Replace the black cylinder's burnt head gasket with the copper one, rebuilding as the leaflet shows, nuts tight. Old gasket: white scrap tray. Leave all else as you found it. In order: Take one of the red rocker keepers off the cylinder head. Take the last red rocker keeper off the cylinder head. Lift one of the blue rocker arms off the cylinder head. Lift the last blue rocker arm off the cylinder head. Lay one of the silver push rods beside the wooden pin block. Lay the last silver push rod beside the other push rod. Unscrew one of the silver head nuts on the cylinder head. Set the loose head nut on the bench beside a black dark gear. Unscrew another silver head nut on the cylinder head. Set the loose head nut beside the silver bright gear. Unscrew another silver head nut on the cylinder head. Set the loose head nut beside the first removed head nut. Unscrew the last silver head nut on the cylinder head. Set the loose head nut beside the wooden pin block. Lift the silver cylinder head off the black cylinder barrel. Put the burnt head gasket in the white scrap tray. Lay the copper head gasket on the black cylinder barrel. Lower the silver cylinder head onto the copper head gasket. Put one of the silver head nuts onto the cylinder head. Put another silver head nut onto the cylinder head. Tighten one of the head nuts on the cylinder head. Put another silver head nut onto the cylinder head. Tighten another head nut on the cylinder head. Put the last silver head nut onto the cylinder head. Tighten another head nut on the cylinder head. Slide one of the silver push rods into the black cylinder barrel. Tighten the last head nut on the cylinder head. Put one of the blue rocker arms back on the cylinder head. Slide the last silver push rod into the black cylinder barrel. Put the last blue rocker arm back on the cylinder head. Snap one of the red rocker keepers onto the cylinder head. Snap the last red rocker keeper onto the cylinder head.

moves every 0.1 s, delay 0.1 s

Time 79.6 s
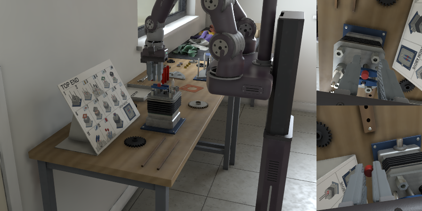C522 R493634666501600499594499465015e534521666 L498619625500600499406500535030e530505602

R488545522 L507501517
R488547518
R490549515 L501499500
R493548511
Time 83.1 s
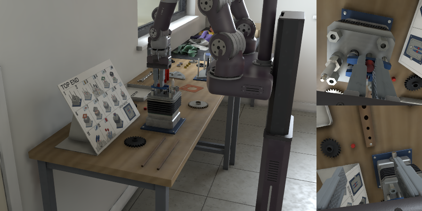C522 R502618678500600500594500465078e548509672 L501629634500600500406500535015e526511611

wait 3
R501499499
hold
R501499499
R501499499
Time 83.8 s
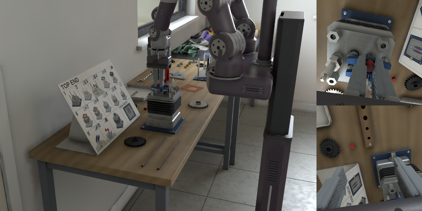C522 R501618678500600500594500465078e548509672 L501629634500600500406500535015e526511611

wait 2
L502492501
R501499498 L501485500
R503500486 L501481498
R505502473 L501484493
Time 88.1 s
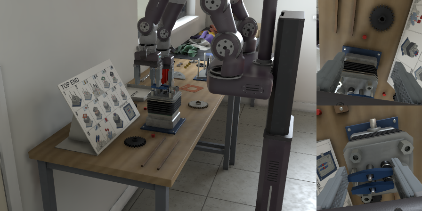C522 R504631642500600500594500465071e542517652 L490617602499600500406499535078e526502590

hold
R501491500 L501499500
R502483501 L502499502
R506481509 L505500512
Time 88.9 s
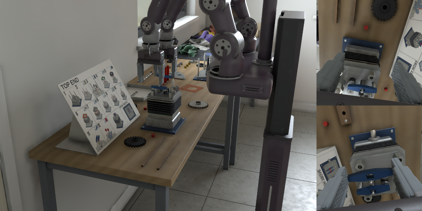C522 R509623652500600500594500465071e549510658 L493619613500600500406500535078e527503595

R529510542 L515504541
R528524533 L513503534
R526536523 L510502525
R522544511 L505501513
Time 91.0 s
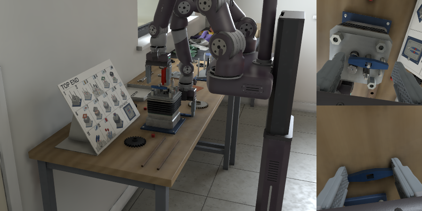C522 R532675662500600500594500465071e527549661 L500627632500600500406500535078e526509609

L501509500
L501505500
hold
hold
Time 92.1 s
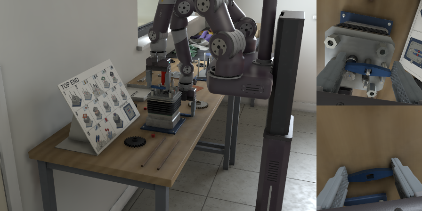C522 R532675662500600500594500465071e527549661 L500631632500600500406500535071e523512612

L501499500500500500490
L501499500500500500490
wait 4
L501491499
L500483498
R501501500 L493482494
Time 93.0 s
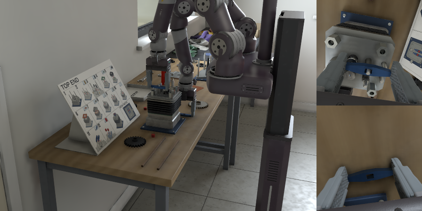C522 R532675662500600500594500465071e527549661 L500630632500600500406500535071e524511611

L483486487
L472495478
L464506472
L466519470
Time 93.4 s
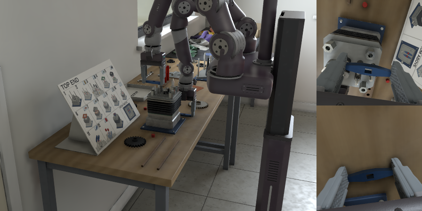C522 R532675662500600500594500465071e527549661 L493625627501600500406501535071e523509605

L472529470
L479537473
L485543477
L492548483
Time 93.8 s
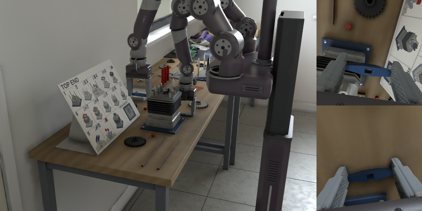C522 R532675662500600500594500465071e527549661 L479637614501600500406501535071e509518601

L497550489
L502551496
L504550501
L504542502
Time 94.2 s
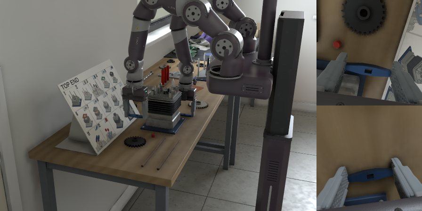C522 R532675662500600500594500465071e527549661 L477659609501600500406501535071e497535602

L503531502
L503521501
L503515500
L501508500
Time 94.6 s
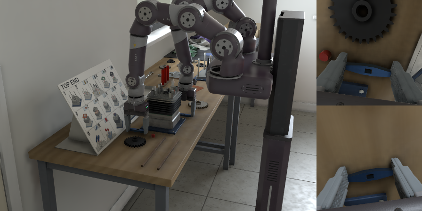C522 R532675662500600500594500465071e527549661 L477673610501600500406501535071e492548604

hold
hold
R501501500500500500510 L501501500500499500510
R501501500500500500508 L501501500500499500508
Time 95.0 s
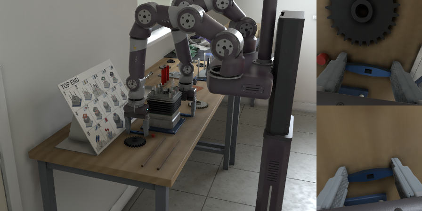C522 R532675662500600500594500465071e527549661 L477675609501600500406501535071e492550604

L499501501500500501500
R500500500
R500497500 L501498500
R500485500 L501487500
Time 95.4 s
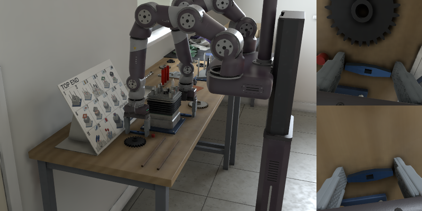C522 R532676662500600500594500465079e527549661 L477675609500600500406500535079e492550604

R500471500 L501473500500501500500
R500459499 L500461496500508500500
R499452498 L499455490500517499500
R497448498 L496453486500524499500
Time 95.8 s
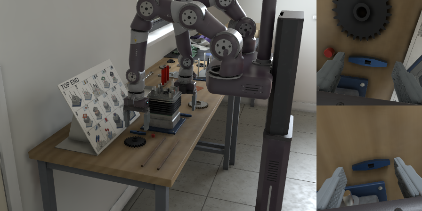C522 R531664662500600500594500465079e531537661 L477665609500600500408500539079e495541602

R494447497 L494453484500529500460
R491448496 L494454483500534500460
R488449494 L494454481500538499468
R485450492e528466500 L494454480500538499500e512483489
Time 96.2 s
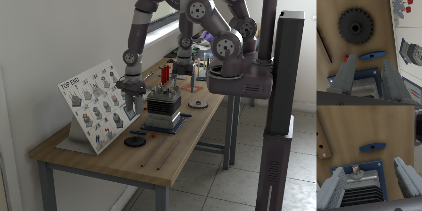C522 R529642661500600500594500465079e545516662 L474645602500600500433500574039e502524595

R481451490500500500460 L494456480500535500500e521475483
R476454488500500500460e516487500 L495464483500526500500e518479486
R473457486500500499460 L497474488500517500500
R468462481500500500479 L497485494500509500500
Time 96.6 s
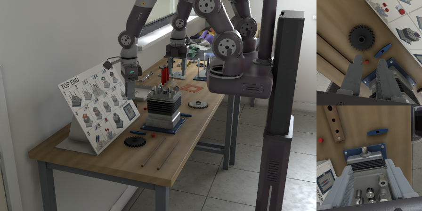C522 R520621657500600500594500465038e556504662 L472627594500600500476500597026e511513587

R465471477
R465485476
R468500478
R476520483
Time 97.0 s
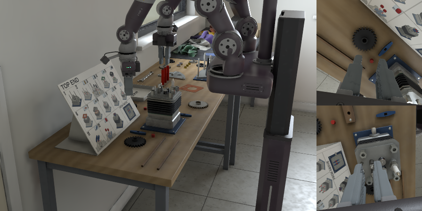C522 R505609648500600501594500465017e555504658 L471623592500600500484500599026e512511586

R486536489 L502499500
R493539495
R496532498
R499518499
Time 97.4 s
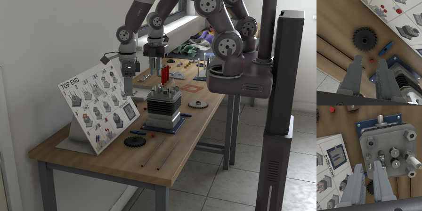C522 R497621643500600501594500465017e543513654 L471624592500600500484500599026e512511586

R501506500
hold
hold
hold
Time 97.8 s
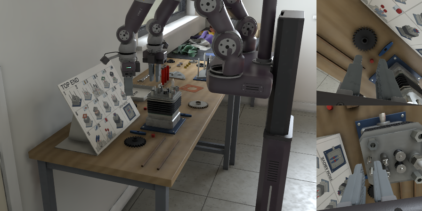C522 R496626643500600500594500465017e541516653 L471623592500600500484500599026e512511586

hold
R501499501
R501499502
hold
hold
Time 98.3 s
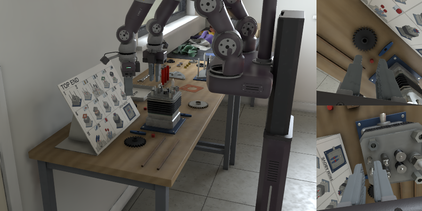C522 R496626643500600500594500465017e541516653 L471624592500600500484500599026e512511586

hold
R502509500 Le503503500
R502518500
R501518500
R501514500
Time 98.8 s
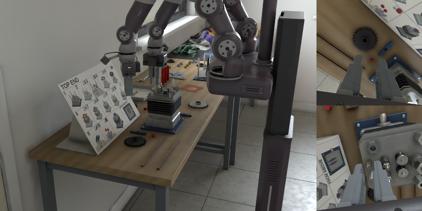C522 R496630643500600500594500465017e540519653 L471624592500600500484500599026e513511586

R502513501
R501509501
hold
hold
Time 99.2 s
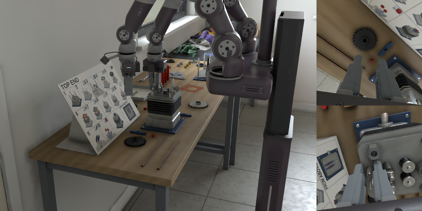C522 R496636643500600500594500465017e537523652 L471623592500600500484500599026e513511586

R501499500500500500483
hold
hold
hold
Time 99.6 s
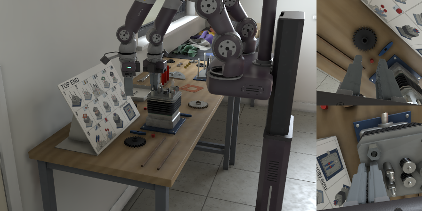C522 R496636643500600500594500465006e537523652 L471623592500600500484500599026e513511586

hold
hold
R502491501
R502480501
R502469500
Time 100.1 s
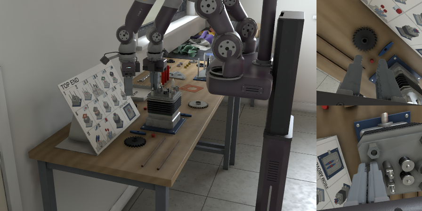C522 R496634643500600500594500465006e537522652 L471624592500600500484500599026e513511586

R501461500
R501457501
R501457502
R503463510
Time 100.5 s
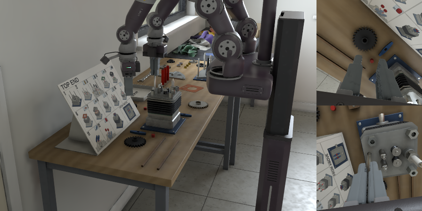C522 R496617643499600500594501465006e545513654 L471623592500600500484500599026e513511586

R505471521
R509485536
R512499547
R513510550
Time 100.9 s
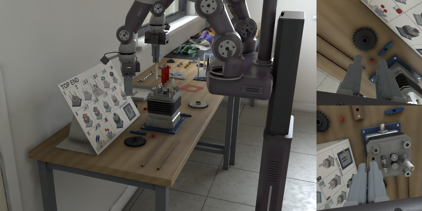C522 R499607654500600500594500465006e552507660 L471624592500600500484500599026e513511586

R512517550
R512523547
R512528545
R512531544
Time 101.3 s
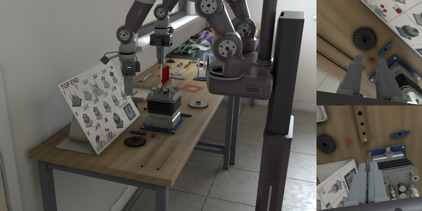C522 R504616675500600499594500465006e552507669 L471623592500600500484500599026e513511586

R512531543
R512531542
R511531542
R511531543
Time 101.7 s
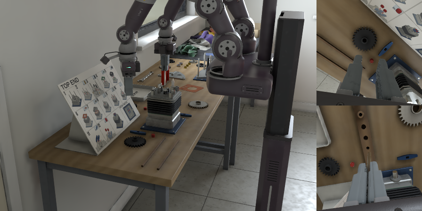C522 R510630693500600499594499465006e547513680 L471623592500600500484500599026e513511586

R511531542
R510526536
R508520527
R505511515
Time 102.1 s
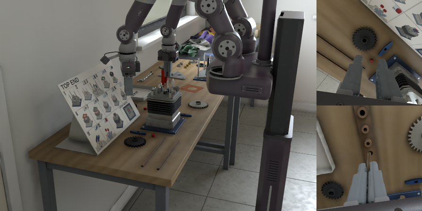C522 R514642710500600499594500465006e543522693 L471623592500600500484500599026e513511586

hold
hold
hold
hold
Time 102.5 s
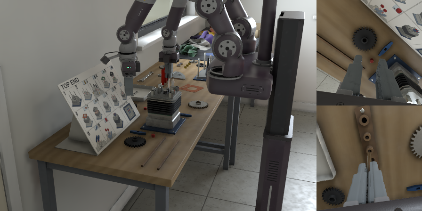C522 R515644712500600500594500465006e542524696 L471623592500600500484500599026e513511586

hold
R501507500
R501513499
R501512499
R501508499
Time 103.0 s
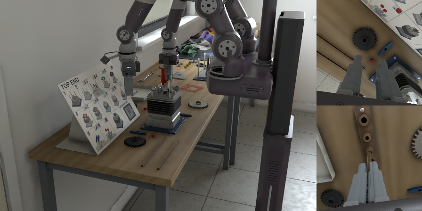C522 R515647712500600500594500465006e541527696 L471623592500600500484500599026e513511586

R502504499
R501501500
hold
hold
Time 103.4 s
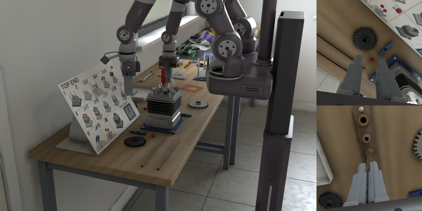C522 R515649712500600500594500465006e540529697 L471623592500600500484500599026e513511586

hold
hold
hold
R501498499
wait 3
R501508499
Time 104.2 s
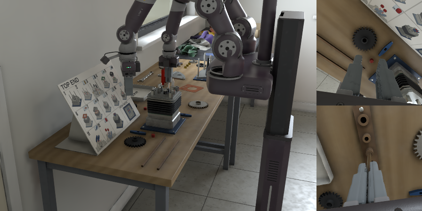C522 R515649712500600500594500465006e540528697 L471623592500600500484500599026e513511586

R501515499
R500515500
R501511500
R501506499
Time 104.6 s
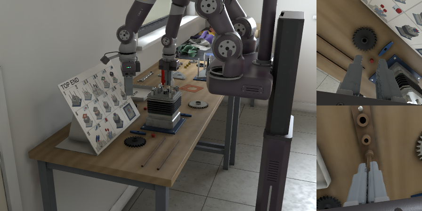C522 R515654712501600500594500465006e538532698 L471623592500600500484500599026e513511586

hold
hold
hold
R501501500499500500510
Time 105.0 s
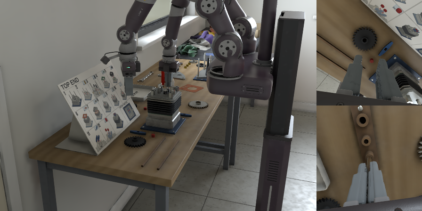C522 R515655712500600501594500465006e537533698 L471623592500600500484500599026e513511586

hold
hold
hold
R501497499
